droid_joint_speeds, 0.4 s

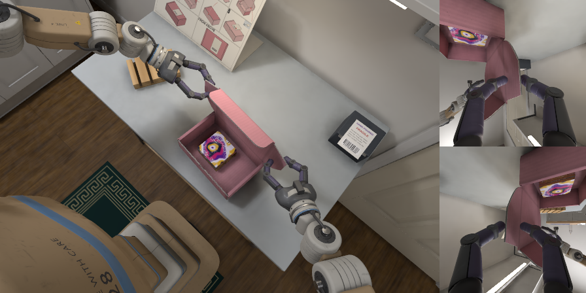R joints 88 43 -120 98 2 -4 -5, 526 -123 1005, 52 69 -50, -80 61 0, 26, tips 0 -22 146, 0 21 146. L joints 86 41 -116 73 -3 30 -13, 558 167 1005, 35 -79 -50, 91 41 0, 20, tips 0 20 146, 0 -17 146. Torso joints 572. Base. Camera 256 -121 1670, 27 20 -94, 67 -74 4

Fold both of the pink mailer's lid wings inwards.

[0.00, 0.01, 0.00, 0.01, 0.00, 0.00, 0.00, 0.86, 0.000, 0.010, 0.000, 0.000, -0.013, -0.002, 0.00, 0.00, 0.00, 0.00, 0.00, 0.00, 0.00, 0.90, 0.000, -0.018, 0.000, 0.000, 0.018, 0.000, 0.000, 0.000, 0.000, 0.000]
